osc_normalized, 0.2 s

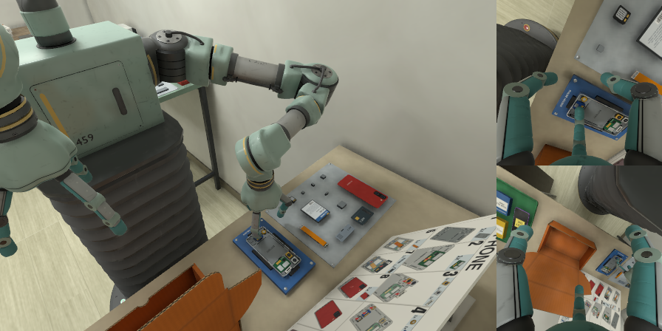R 313 -120 298, 0 0 -100, 0 100 0, 142, tips 0 -82 147, 71 41 147, -71 41 147. L 366 219 36, -6 10 -99, 51 86 6, 75, tips 0 45 147, 39 -23 146, -41 -23 149. Base. Camera 684 -86 608, -57 48 -66, 67 75 -4

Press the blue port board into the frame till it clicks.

[0.001, 0.003, 0.000, 0.000, 0.000, 0.000, -1.00, 0.000, 0.000, 0.000, 0.000, 0.000, 0.000, 0.000, 0.000, 0.000, 0.003, 0.001, 0.006, 0.000, 0.000, 0.000, -0.13, 0.000, 0.000, 0.000, 0.000, 0.000, 0.000, 0.011, 0.002, -0.004, 0.000, 0.000, 0.000]
